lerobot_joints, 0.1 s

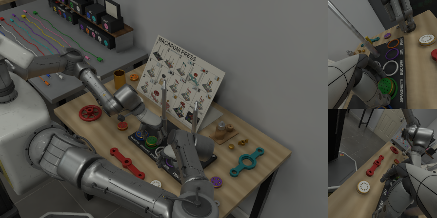R joints 41 90 -54 132 111 -50 -51, 431 -302 853, 0 -1 -100, -3 100 -1, 77, tips 11 4 134, 26 98 135, 6 98 136, -11 43 71. L joints 63 30 -81 116 38 -59 49, 517 -103 802, 0 0 -100, -53 85 1, 40, tips 14 -21 134, 26 -77 135, 6 -77 135, -11 -47 60. Torso joints 661. Base. Camera -135 -847 1869, 52 53 -67, 73 -68 2
{"right_j1.pos": 41.1, "right_j2.pos": 89.7, "right_j3.pos": -53.8, "right_j4.pos": 132.2, "right_j5.pos": 110.8, "right_j6.pos": -49.6, "right_j7.pos": -51.2, "right_grip.pos": 74, "right_thumb_x.pos": 11.0, "right_thumb_y.pos": 4.3, "right_thumb_z.pos": 133.6, "right_index_x.pos": 25.9, "right_index_y.pos": 97.6, "right_index_z.pos": 135.5, "right_middle_x.pos": 6.5, "right_middle_y.pos": 97.8, "right_middle_z.pos": 135.6, "right_ring_x.pos": -10.5, "right_ring_y.pos": 43.1, "right_ring_z.pos": 70.9, "left_j1.pos": 63.1, "left_j2.pos": 30.0, "left_j3.pos": -81.2, "left_j4.pos": 115.7, "left_j5.pos": 37.6, "left_j6.pos": -59.1, "left_j7.pos": 48.7, "left_grip.pos": 39, "left_thumb_x.pos": 13.7, "left_thumb_y.pos": -20.7, "left_thumb_z.pos": 134.0, "left_index_x.pos": 25.8, "left_index_y.pos": -77.0, "left_index_z.pos": 135.5, "left_middle_x.pos": 6.4, "left_middle_y.pos": -77.4, "left_middle_z.pos": 135.3, "left_ring_x.pos": -10.7, "left_ring_y.pos": -47.1, "left_ring_z.pos": 60.2, "t1.pos": 660.9, "forward.pos": 0.0, "left.pos": 0.0, "turn_left.pos": 0.0}

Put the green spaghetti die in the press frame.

{"right_j1.pos": 39.8, "right_j2.pos": 87.3, "right_j3.pos": -55.4, "right_j4.pos": 135.7, "right_j5.pos": 108.2, "right_j6.pos": -50.8, "right_j7.pos": -54.2, "right_grip.pos": 75, "right_thumb_x.pos": 10.7, "right_thumb_y.pos": 4.1, "right_thumb_z.pos": 133.5, "right_index_x.pos": 25.9, "right_index_y.pos": 97.8, "right_index_z.pos": 135.4, "right_middle_x.pos": 6.5, "right_middle_y.pos": 98.0, "right_middle_z.pos": 135.6, "right_ring_x.pos": -10.6, "right_ring_y.pos": 43.1, "right_ring_z.pos": 71.0, "left_j1.pos": 62.8, "left_j2.pos": 29.8, "left_j3.pos": -81.1, "left_j4.pos": 115.5, "left_j5.pos": 37.4, "left_j6.pos": -59.2, "left_j7.pos": 48.4, "left_grip.pos": 17, "left_thumb_x.pos": 13.7, "left_thumb_y.pos": -42.5, "left_thumb_z.pos": 129.0, "left_index_x.pos": 24.6, "left_index_y.pos": -65.8, "left_index_z.pos": 133.3, "left_middle_x.pos": 6.6, "left_middle_y.pos": -67.1, "left_middle_z.pos": 132.2, "left_ring_x.pos": -10.7, "left_ring_y.pos": -46.4, "left_ring_z.pos": 60.5, "t1.pos": 660.8, "forward.pos": 0.0, "left.pos": 0.0, "turn_left.pos": 0.0}
